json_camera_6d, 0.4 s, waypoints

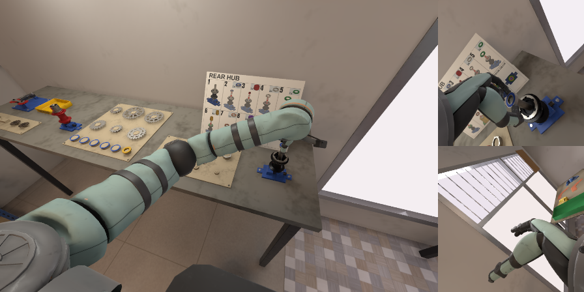R 358 -127 58, 4 -76 64, 100 4 -1, 81, tips 13 -10 103, 18 89 104, 3 90 105. L 216 4 551, 3 71 70, -35 67 -66, 14, tips 14 -20 90, 14 -58 91, 6 -36 55. Base. Head 18 41. Camera 548, -2 -71 -70
{"right": {"position": [0.358, -0.127, 0.058], "rotation": [0.017, -0.645, -0.764, 0.999, 0.041, -0.012], "gripper": 0.081, "thumb": [0.013, -0.010, 0.103], "index": [0.018, 0.089, 0.104], "middle": [0.003, 0.090, 0.105]}, "left": {"position": [0.216, 0.004, 0.551], "rotation": [0.938, 0.226, -0.262, -0.345, 0.668, -0.659], "gripper": 0.014, "thumb": [0.014, -0.020, 0.090], "index": [0.014, -0.058, 0.091], "middle": [0.006, -0.036, 0.055]}, "base": [0.000, 0.000, 0.000], "head": [0.318, 0.712]}

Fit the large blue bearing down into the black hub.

{"right": {"position": [0.359, -0.127, 0.058], "rotation": [0.017, -0.645, -0.764, 0.999, 0.041, -0.012], "gripper": 0.081, "thumb": [0.013, -0.010, 0.103], "index": [0.018, 0.089, 0.104], "middle": [0.003, 0.090, 0.105]}, "left": {"position": [0.216, -0.005, 0.542], "rotation": [0.938, 0.226, -0.262, -0.345, 0.668, -0.659], "gripper": 0.025, "thumb": [0.013, -0.012, 0.091], "index": [0.013, -0.066, 0.091], "middle": [0.006, -0.036, 0.058]}, "base": [0.000, 0.000, 0.000], "head": [0.317, 0.711]}
